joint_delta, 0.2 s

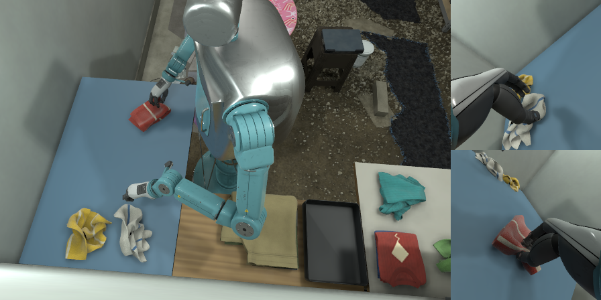R joints -19 47 -29 97 -11 -3 43, 297 -274 28, 23 12 -97, 85 45 26, 5, tips 17 36 124, 22 56 127, 4 57 125. L joints 4 37 -35 115 1 -55 43, 416 198 143, 17 -2 -99, -98 14 -17, 48, tips 15 -15 125, 21 -78 126, 4 -78 126. Torso joints 439. Base. Camera 190 540 1213, -11 -39 -92, -97 24 2

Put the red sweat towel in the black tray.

R517524483535517464509495t502530486i497475488m500490495 L500500500500500500500499t500500500i500500500m500500500 B500500500
